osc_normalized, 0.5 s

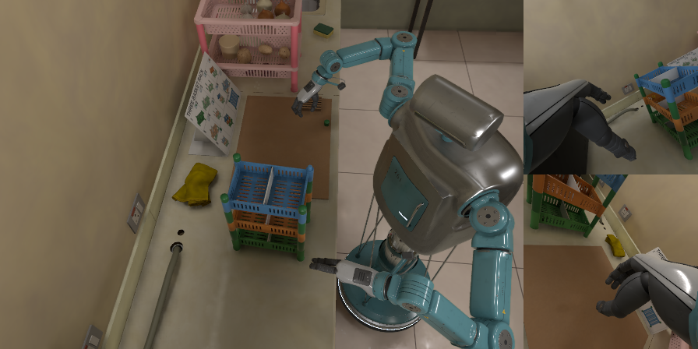R 246 -495 218, 0 0 -100, 100 6 0, 37, tips 15 21 124, 21 72 125, 4 73 125. L 483 201 395, 18 -51 -84, -79 44 -43, 96, tips 16 13 123, 21 -104 125, 4 -107 125. Base. Camera 749 546 1418, -16 -56 -81, -93 35 -6

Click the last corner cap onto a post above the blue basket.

[-0.529, -0.286, -0.413, 0.000, -0.004, 0.031, 0.24, 0.000, 0.000, 0.000, 0.000, 0.000, 0.000, 0.000, 0.000, 0.000, 0.000, 0.000, 0.000, 0.000, 0.000, 0.000, -1.00, 0.000, 0.000, 0.000, 0.000, 0.000, 0.000, 0.000, 0.000, 0.000, 0.000, 0.000, 0.000]
